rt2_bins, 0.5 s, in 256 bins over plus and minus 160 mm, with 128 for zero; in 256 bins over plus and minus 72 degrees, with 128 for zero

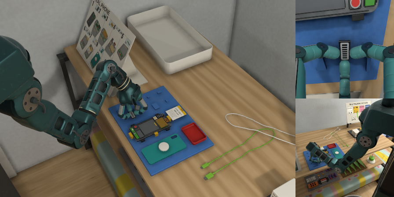R 499 -31 17, 0 0 -100, -37 93 0, 18, tips 0 -18 138, 16 9 138, -13 7 137. Base. Camera -262 -603 1041, 60 38 -70, 49 -87 -5

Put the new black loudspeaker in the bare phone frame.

0 128 128 134 128 128 128 250 128 128 128 129 129 128 127 128 129 128 128 128
